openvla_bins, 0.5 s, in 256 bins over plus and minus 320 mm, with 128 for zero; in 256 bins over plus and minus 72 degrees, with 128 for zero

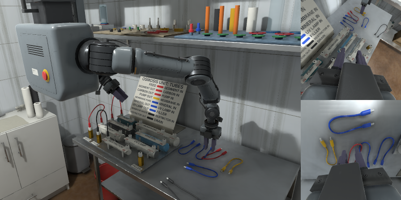R 309 249 1232, 3 93 35, -84 -16 51, 27. L -152 -10 1359, 72 70 5, -28 35 -89, 36. Base. Camera 1615, -3 -94 -35

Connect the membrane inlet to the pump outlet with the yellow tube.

128 128 128 128 128 128 74 128 128 128 128 128 128 99 128 82 128
